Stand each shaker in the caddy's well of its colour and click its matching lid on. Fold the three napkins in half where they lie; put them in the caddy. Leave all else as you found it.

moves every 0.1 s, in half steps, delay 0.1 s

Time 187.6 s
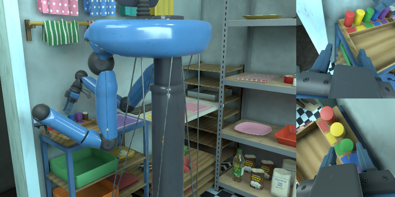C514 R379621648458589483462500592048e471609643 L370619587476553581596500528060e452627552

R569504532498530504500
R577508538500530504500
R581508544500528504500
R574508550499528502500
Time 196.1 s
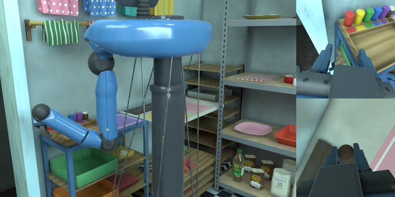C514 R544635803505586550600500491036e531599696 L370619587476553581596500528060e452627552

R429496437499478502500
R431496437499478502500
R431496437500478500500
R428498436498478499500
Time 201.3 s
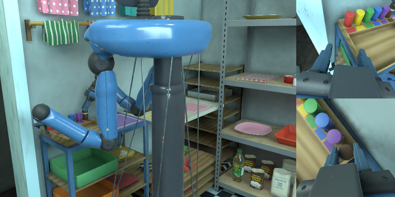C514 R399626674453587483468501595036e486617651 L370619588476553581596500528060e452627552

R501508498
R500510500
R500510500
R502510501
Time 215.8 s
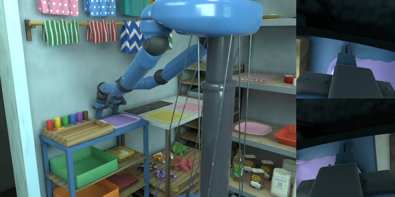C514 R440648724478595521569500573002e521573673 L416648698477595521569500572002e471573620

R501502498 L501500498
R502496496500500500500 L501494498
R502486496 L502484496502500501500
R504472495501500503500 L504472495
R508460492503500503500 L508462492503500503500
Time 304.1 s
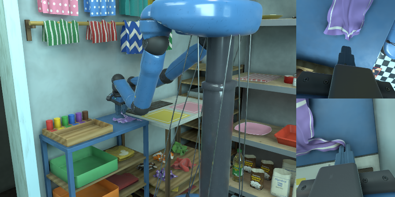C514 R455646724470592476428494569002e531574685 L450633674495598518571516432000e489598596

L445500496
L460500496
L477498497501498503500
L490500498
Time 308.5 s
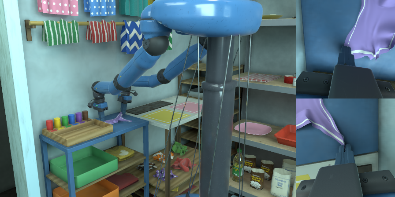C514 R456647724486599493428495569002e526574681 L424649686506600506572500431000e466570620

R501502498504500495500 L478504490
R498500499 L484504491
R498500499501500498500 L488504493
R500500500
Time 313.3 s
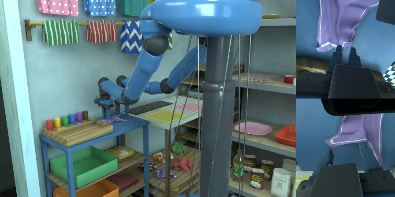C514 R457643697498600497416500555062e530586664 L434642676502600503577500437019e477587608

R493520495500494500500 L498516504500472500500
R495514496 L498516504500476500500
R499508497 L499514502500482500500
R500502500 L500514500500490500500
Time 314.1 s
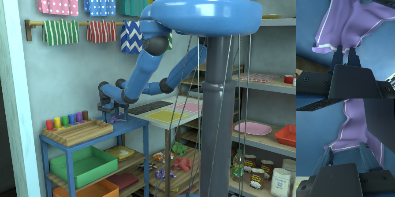C514 R455648696498600497414500551062e529585664 L434648677501600503590500457016e476586609

R502506501 L500504500
L500504500
L501504498
R506502501500502500500 L502504494500502500500
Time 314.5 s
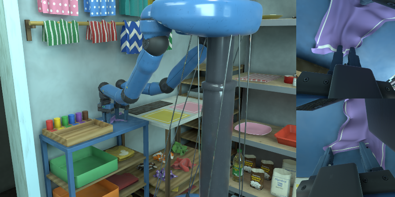C514 R455649696498600497414500551062e529585664 L433649677501600503590500457016e476586609

R513502501500504500500 L504504491500504500500
R521502502500506500500 L506504485500508500500
R525502502500506500500 L508504482498510499500
R527502503500508500500 L508504482498510499500
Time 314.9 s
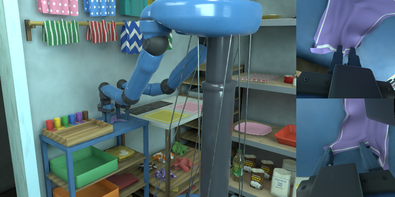C514 R458649696498600497415500553061e531587663 L434649676501600503589501454016e477588607

R527502503500508500500 L508504482500510500500
R526502505500508500500 L508504482498512499500
R526502505500508500500 L511504481498512499500
R527502503500508500500 L510504482498510499500
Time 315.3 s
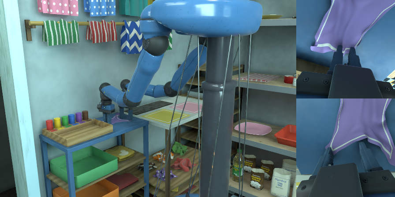C514 R464649697497600497419499558061e536591662 L436649673501600503584501447016e479590604

R527502503498508499500 L508504482499510497500
R527502503500508500500 L509504480499510497500
R527502503501508498500 L509504480500510500500
R527502503501508498500 L508504482500512500500
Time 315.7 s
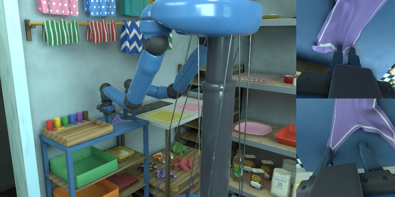C514 R469649698497600497423499563061e541594661 L437649669502600503580500440016e481593601

R527502503500506500500 L508504482498512499500
R527502503500506500500 L510504482498510499500
R524502504500508500505 L510504482498510499508
R516502503 L508504486
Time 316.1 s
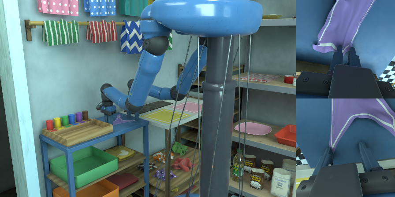C514 R475649699497600497426500567061e545596660 L439649666501600503575501434016e483595598

R509502500500500500504 L507504490499502497516
L506504492
R503502499 L505504493500500500511
R504502500 L505504493
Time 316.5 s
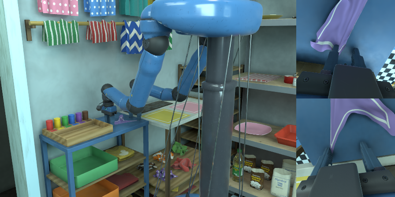C514 R478649699497600497427500569066e547597659 L440649664502600503573500431033e484596596

R504502500500500500503 L504504495498500499508
R504502500 L505504493
R504502500500500500505 L505504493500500500508
R505502498 L506504492
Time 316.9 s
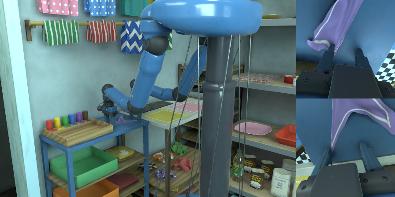C514 R478649699497600497428500569068e548598659 L441649663502600502573500431049e485597595

R505502498 L505504493500500500508
L505504493
R504502500500500500503 L505504493499500497508
R505502498 L505502493
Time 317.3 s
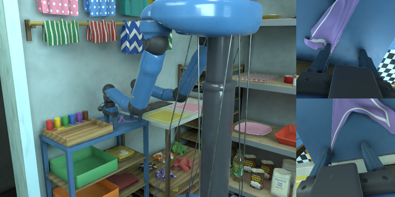C514 R479649698497600497428500569070e549598659 L442649661501600503573501431065e486598594

R505502498 L505504493498500499508
R505502498 L506504492
R505502498501500498504 L505504493498500499508
R504502500 L505504493
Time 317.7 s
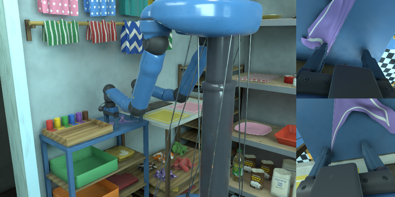C514 R480649698497600497428500569072e550599658 L443649660501600503573501431080e487598593

R503502499 L505504493
hold
hold
hold
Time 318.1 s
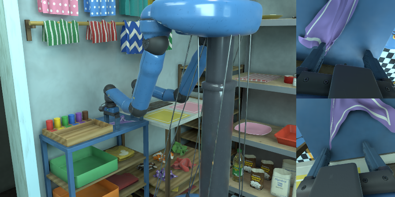C514 R481649698498600497428500569077e550599658 L444649659501600502572501431088e487599592

hold
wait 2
R500496500 L501498498
R500488500 L501492498499500497500
R499476502 L500478500
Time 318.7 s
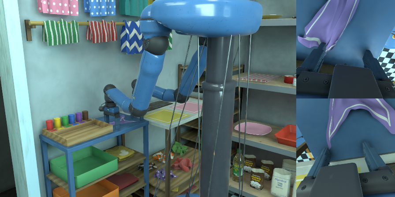C514 R481649698498600497428500569076e550599658 L444649659502600502573500431088e487599592

R497466503501498503473 L497468501501500498462
R486464511 L490466509
R477470523 L479470517
R470478528 L472478525
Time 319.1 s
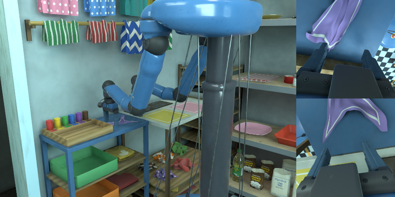C514 R479642700497600498427499568073e549598659 L443642660503600503573500431074e486598593

R465484531 L468484528
R464486532 L468486528
R466486533500500500491 L468486528500500500490
R465488531 L469490530
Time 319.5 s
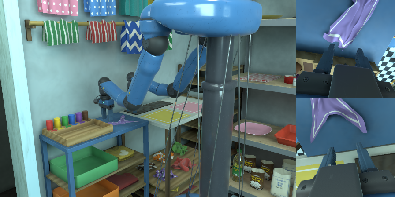C514 R471638707497600497427500568043e541593665 L436638667503600502572499431044e480593600

R463494530 L470494533
R467498527 L474498530
R472500525 L478500525
R479500517 L483500519
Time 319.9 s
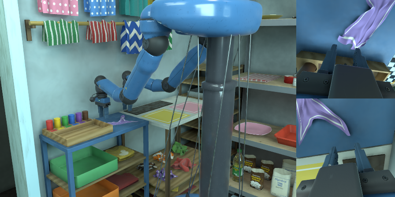C514 R464637713497600497427500568040e533585671 L429638673503600502572499431040e475587607

R488500508 L491500511
hold
R500498500
hold
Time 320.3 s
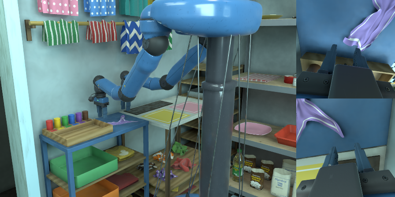C514 R461637715497600497427500568040e530582673 L427638675503600502572499431040e473584610

R500500500
R500502500500500500489 L500500500500500500490
R499504497 L500504500
R500506496 L501508503
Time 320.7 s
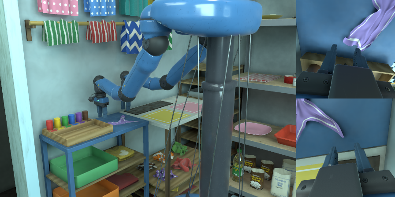C514 R461638715497600497427500568040e530582673 L427638675503600502572499431040e473584609

R497514492 L502514505
R494522489 L503520508
R495526487501500498500 L502522510500498500500
R497526488 L502522510
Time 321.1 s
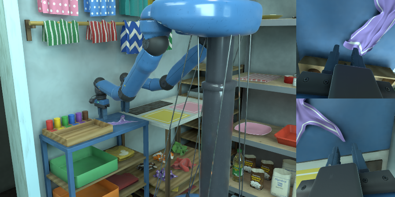C514 R460641713497600497427500568029e530582672 L428642677503600502573499431030e473583610

R496524489 L504524506
R497524492 L503524503
R498518495 L501516503
R499512497 L500510500
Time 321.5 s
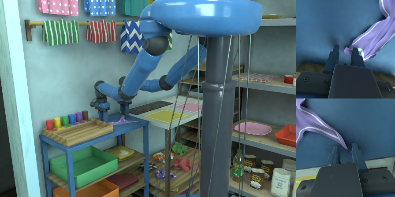C514 R460647711498600498427500568029e529582671 L428647678503600502573499432030e472582612

R500508500 L500508500
R500506500 L500508500
R500504500 L500504500
R500504500 L500502500
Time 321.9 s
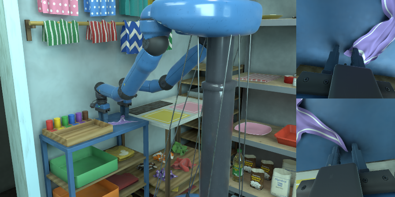C514 R459649711498600498427500568029e529582671 L428649678503600502573499432030e472581612

hold
R500502500500502500500
R500502500500502500495 L500502500500500500494
hold
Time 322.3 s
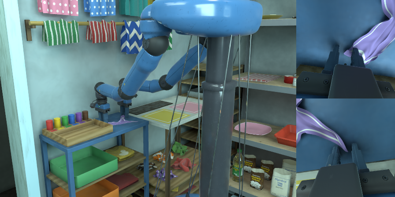C514 R459649711498600498428500569029e529582671 L428649678503600502573499432030e472581612

hold
R500502500500500500504 L500502500502500501504
L500502500502500501515
R500502500500500500515
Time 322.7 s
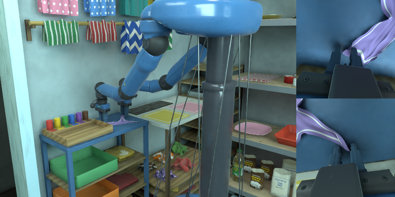C514 R459649711498600498428500569024e529582671 L428649678503600503573500432024e472582612

hold
R500502500500500500494 L500504500500500500494
hold
hold
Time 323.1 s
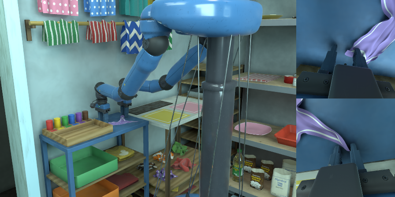C514 R459649711498600498428500569028e529582671 L428649678503600503573500432038e472582612

R500502500500500500505
hold
hold
R500502500500500500494 L499502502500500500494
hold
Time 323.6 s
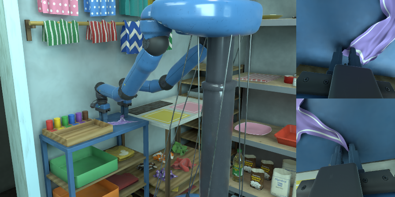C514 R459649711498600498428500569018e529582671 L429649678503600502573500432018e472582612

hold
hold
hold
hold
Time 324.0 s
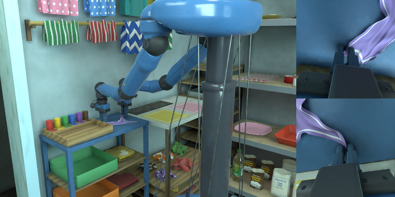C514 R460649711498600498428500569011e529582671 L429649678503600502573499432012e472582612

R500502500499498502497 L500502500502500501496
hold
R499502502500500500497 L500504500500500500496
L500504500500500500504
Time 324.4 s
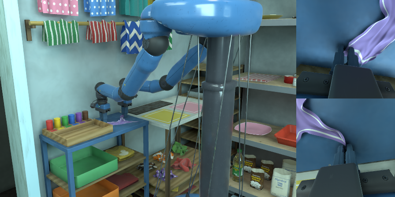C514 R460649711498600498427500569003e529582671 L429649678502600503573500432007e473582611

R497502501500500500506
L497502501500500500514
hold
hold
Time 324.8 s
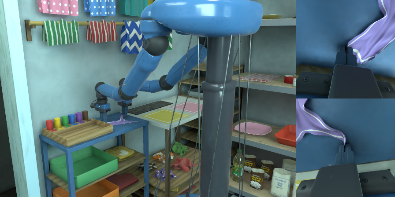C514 R460649711498600498427500569002e529582671 L429649678502600502573500432006e473582612

R499502502
L500504500500500500490
hold
hold
hold
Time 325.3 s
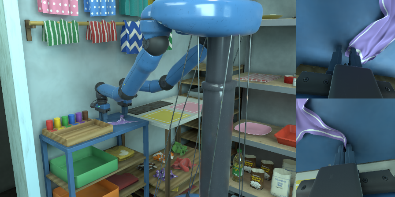C514 R460649711498600498427500569005e529582671 L428649678502600502573500432020e472582612

hold
hold
hold
R499502502500500500495 L499502502501500498495
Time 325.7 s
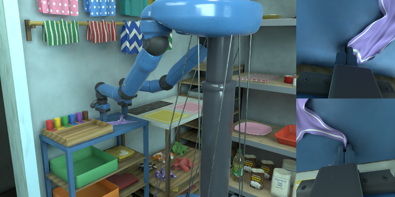C514 R460649711498600498427500569005e529582671 L429649678502600502573500432006e472582612

hold
hold
hold
hold
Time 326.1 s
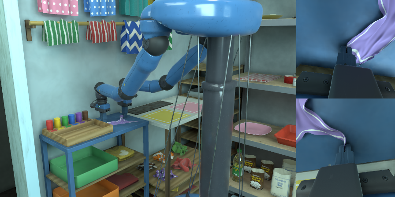C514 R460649711498600498427500569002e529582671 L428649678503600502573499432002e472582612

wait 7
R500496500502500501500 L500498500501502503500
R500490500 L501492498503502503500
R503480499505500504500 L503480497504500506500
R505468498506500507500 L503468497506500507500
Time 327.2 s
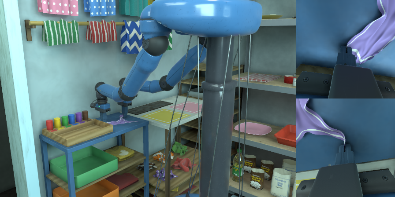C514 R460648711497600499427499569002e529583670 L429648678502600503573501431002e473583611

R508460497508500508500 L504460495505500509500
R508456497508500506500 L505456493505500509500
R509456495508500506500 L508456492507500509500
R509458493508500508500 L508458491507502509500
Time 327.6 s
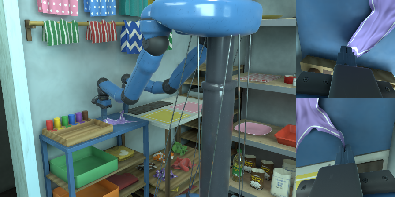C514 R461640710492600504428491568002e534588667 L429640677495600508572509432002e477588607

R512460492509500508500 L509460489509502510500
R515458491512502512500 L512460488511500514500
R517460490514502513500 L513460486513498515500
R518462488514500513500 L515462485511500514500
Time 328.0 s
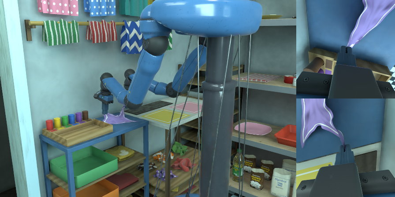C514 R463630709485598512429480568002e540593663 L431631675487598515571520432002e482593601

R516462487512500512500 L515462485510500513500
R516462487512500512500 L515462485511500514500
R518462488512500512500 L515462485511500514500
R518462488514500513500 L515462485511500514500
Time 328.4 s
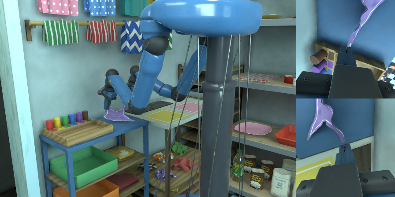C514 R467622706475594522432467565002e547597658 L435622671476594524568534435002e487598595

R518460488516500513500 L515462485513500515500
R518460488516500513500 L513462484513500515500
R519462486512500512500 L513460484511500514500
R519462486510500511500 L515462485510500511500
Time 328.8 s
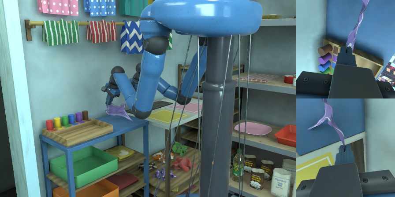C514 R472613703466588533436453560002e553601653 L438613668466588533564547439002e492601588

R519462486510500511500 L516464483510500511500
R519464486511500514500 L516462483512500512500
R518466488512500512500 L515466485512500512500
R515470491509500508500 L513470486509500510500
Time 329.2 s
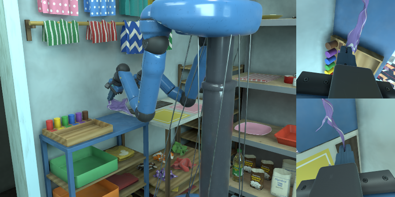C514 R476605700458582540441442556002e559604649 L442605664458582540559558443002e496603583

R509480493506500507500 L508478491506500507500
R506488496505500504500 L504488495505500504500
hold
hold
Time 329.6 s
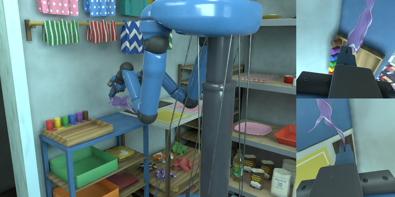C514 R478600699454577544444436553002e563605647 L444600662454577545555564447002e499605580

hold
hold
hold
hold
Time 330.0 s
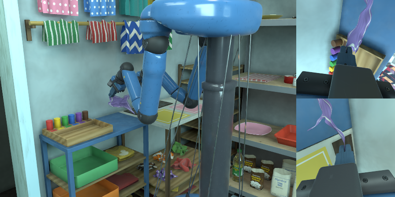C514 R478599699454577544444436552002e563605647 L444600662454576545555564447002e499605580

hold
hold
hold
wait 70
R501504498498500499500 L503504499498498499500
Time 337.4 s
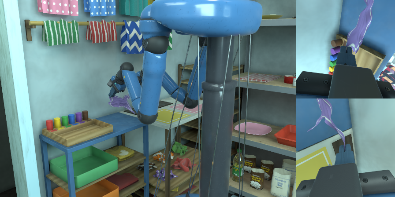C514 R478600699454577544444436552002e563605647 L444600662454576545555564447002e499605580

R504510495494500498500 L504510495495498496500
R510520491492502492500 L508520491492500492500
R514530489490502489500 L512530488488500488500
R513538486485500485500 L515538487485500485500
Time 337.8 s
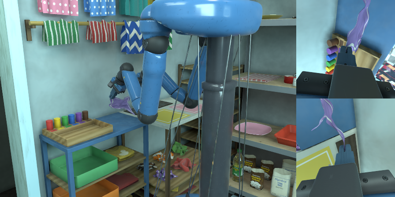C514 R480603697457580541442441556002e563605647 L445603661457580541558559444002e499605580

R512544488482500481500 L513544490482498481500
R507546494482500481500 L506546496482498481500
R499546502483500484500 L499546502484500482500
R492544508485500485500 L491542507487500484500
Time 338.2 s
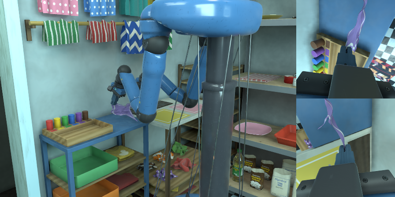C514 R482613695468590530435456562002e561604649 L447613659468590529566543438002e497604582

R486540511487500485500 L486538511489500486500
R483536514488500488500 L483536514488500488500
R481532518490500489500 L481534518488500488500
R480530520490500489500 L480530520490500489500
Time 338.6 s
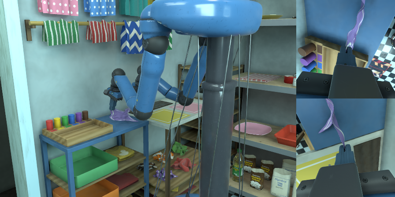C514 R478622698478595520431470566002e556602652 L444622662478595520570530435002e493602587

R478530521490500489500 L478528521491500490500
R477528523491500492500 L478528521491500490500
R477526523491500492500 L478528521491500490500
R478526521491500490500 L478526521491500492500
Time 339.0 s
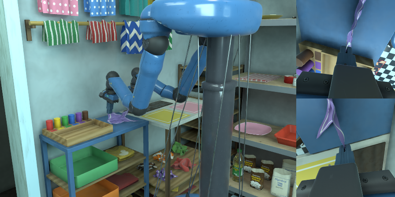C514 R473629703486598513429481568002e548598658 L439629667486598513572519433002e488598594

R478526521493500491500 L476526520491500492500
R477526523494500493500 L475526522494500493500
R474526524495500496500 L476524525496500494500
R474524524494500498500 L476524525497500497500
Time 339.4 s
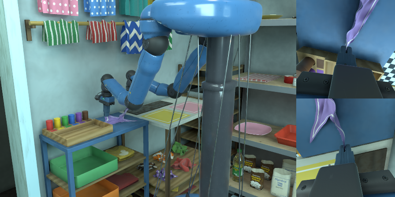C514 R468635708493599507428490569002e541593663 L433635671493600507573510432002e482593601

R474524524496500498500 L474524524497500497500
R474524524497500497500 L473524523497500497500
R474522524497500497500 L474522526
R477520523499500497500 L477520523498500499500
